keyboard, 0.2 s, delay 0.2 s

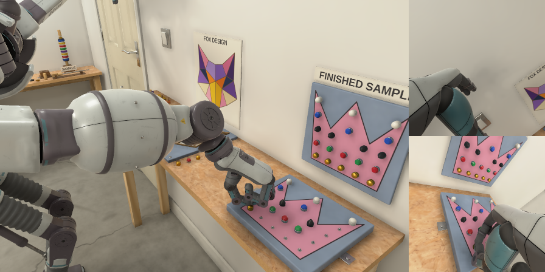R 97 475 547, -1 100 -1, 98 0 -21, 0, tips 23 49 133, 28 64 134, 9 54 81. L -284 1 1247, 30 93 19, -84 36 -42, 119, tips 22 14 152, 30 -130 154, 6 -130 154. Base. Camera 1346, -1 46 89, 100 3 0

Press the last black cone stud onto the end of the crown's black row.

R> a14 r7 w42 e1 z40 thumb -1 -9 2 index -2 12 4 middle 0 0 2
